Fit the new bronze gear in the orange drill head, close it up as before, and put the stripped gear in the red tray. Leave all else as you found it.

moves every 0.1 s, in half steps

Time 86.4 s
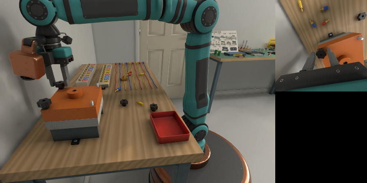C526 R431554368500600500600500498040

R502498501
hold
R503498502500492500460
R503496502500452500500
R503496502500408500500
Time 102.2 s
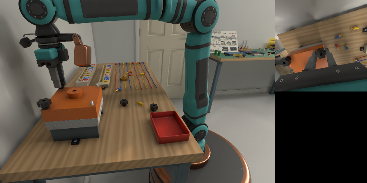C526 R431554368500600500492500600030

hold
R503498502500546500510
R503498502500594500500
R503498502500634500500
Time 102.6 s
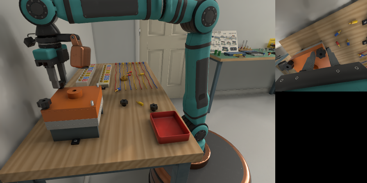C526 R431554368500600500517500599040

R502498501500652500500
R502498501499658502500
R502496501499660502500
R502496501499660502500
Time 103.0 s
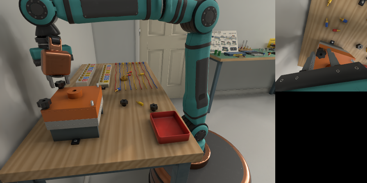C526 R431554368500600500584500555040

R502496501499652502500
R502498501500612500500
R503498502500566500500
hold
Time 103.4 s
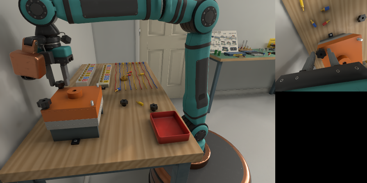C526 R431554368500600500600500500040

hold
hold
hold
R501496503499454502460
R501496503499408502500
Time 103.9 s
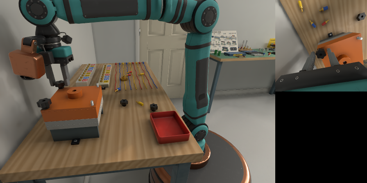C526 R431554368500600500600500501034

R501496503500366500500
R502496501500348500500
R502496501500342500500
R502496501500342500500
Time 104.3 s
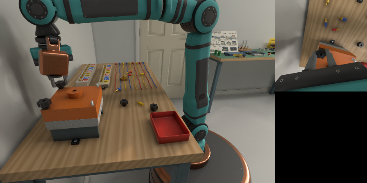C526 R431554368500600500574500567030

R502496501500340500500
R502496501500348500500
R502496501500386500500
hold
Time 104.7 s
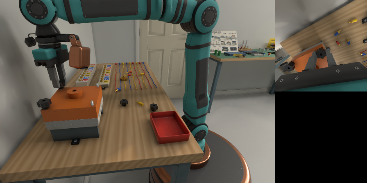C526 R431554368500600500504500600030

hold
hold
hold
hold
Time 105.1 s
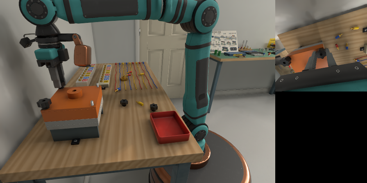C526 R431554368500600500492500600030

R502496501500546500510
R502496501500592500500
R502496501500634500500
R503498502500650500500
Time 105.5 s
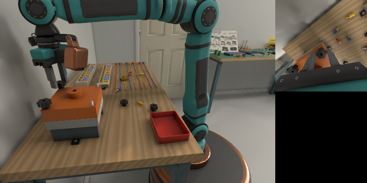C526 R431553368500600500536500593040

R502498504500656500500
R503498502499658502500
R502498504499660502500
R503496502499652502500
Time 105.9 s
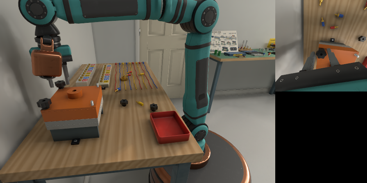C526 R431554368500600500589500546040

R503496502499614502500
R502496501
hold
hold
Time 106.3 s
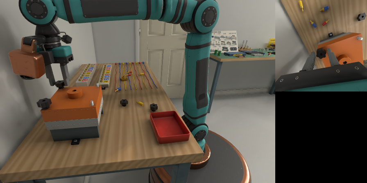C526 R431553368500600500600500498040

R502498501500502500500
hold
hold
R503498502500454500460
R503496502500408500500
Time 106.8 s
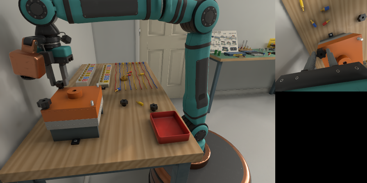C526 R431554368500600500600500501034

R503496502500366500500
R502496501500348500500
R502496501500342500500
R502496501500340500500
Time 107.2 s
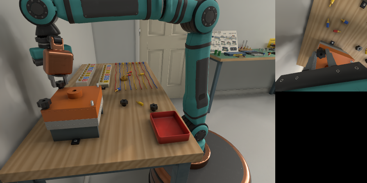C526 R431553368499600500574500567030

R501496503500340500500
R501496503500348500500
R501496503500388500500
R502496501500434500500
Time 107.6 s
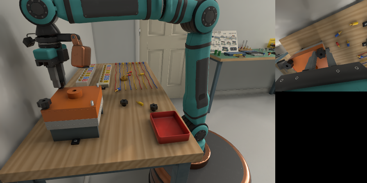C526 R431553368500600500499500600030

hold
R502496501500490500500
hold
hold
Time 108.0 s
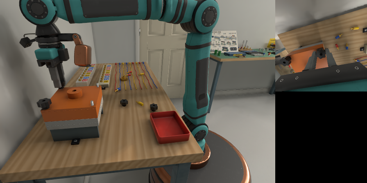C526 R431553368500600500491500600030

hold
R502496501500546500510
R502496501500594500500
R502498501500636500500
R502498501500652500500
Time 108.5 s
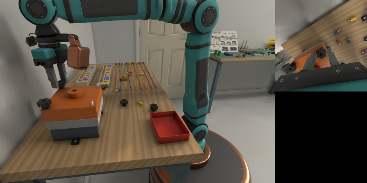C526 R431553368500600500526500597040

R502498504500658500500
R502498504500658500500
R502498504500660500500
R503498502499652502500
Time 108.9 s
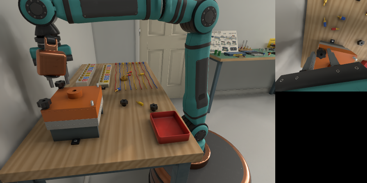C526 R431553368500600500589500546040

R502496501499612502500
R502496501499566502500
hold
hold
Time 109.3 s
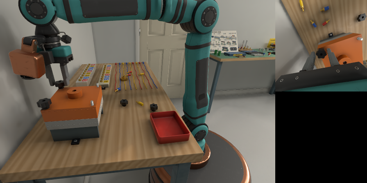C526 R431553368500600500600500499040

R503498502
hold
R503498502500494500460
R502496501500454500500
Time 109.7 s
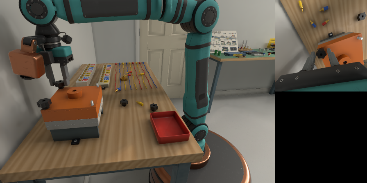C526 R431553368500600500600500499036

R502496501500408500500
R502496501500370500500
R502496501500350500500
R503496502500344500500
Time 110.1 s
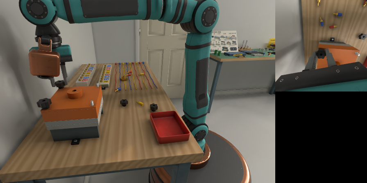C526 R431553368500600500586500550029

R503496502500342500500
R503496502500340500500
R503496502500348500500
R503496502500386500500
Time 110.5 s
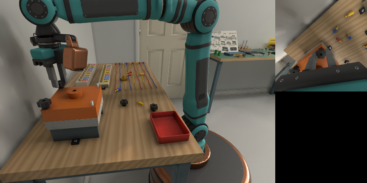C526 R431553368500600500521500598029

hold
hold
hold
hold
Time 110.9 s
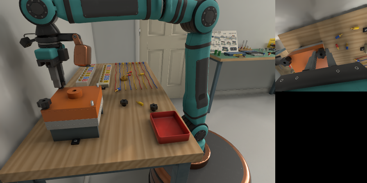C526 R431553368500600500492500600029

hold
R503498502500546500511
R503498502500592500500
R503498502500634500500
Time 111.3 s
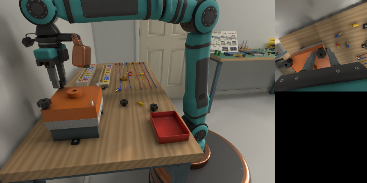C526 R431553368500600500508500600040

R502498501500652500500
R502498501500658500500
R502498501500660500500
R503496502500660500500
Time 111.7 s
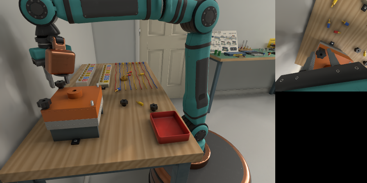C526 R431554368500600500577500563040

R503496502500652500500
R503496502499612502500
R503498502499568502500
hold
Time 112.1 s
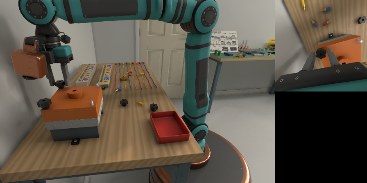C526 R431553368500600500600500502040

hold
hold
hold
R502496501500452500460
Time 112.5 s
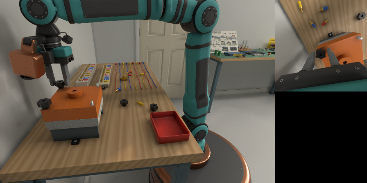C526 R431554368500600500600500497040

R502496501500406500500
R502496501500364500500
R502496501500348500500
R502496501500342500500
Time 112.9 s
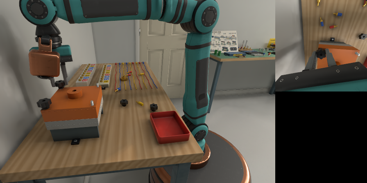C526 R431554368499600500586500550029

R502496501500342500500
R502496501500340500500
R502496501500348500500
R502496501500386500500
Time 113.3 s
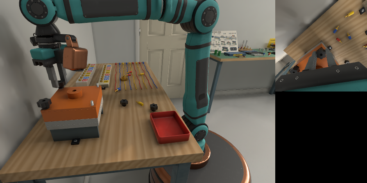C526 R431553368500600500521500598029

hold
hold
hold
hold
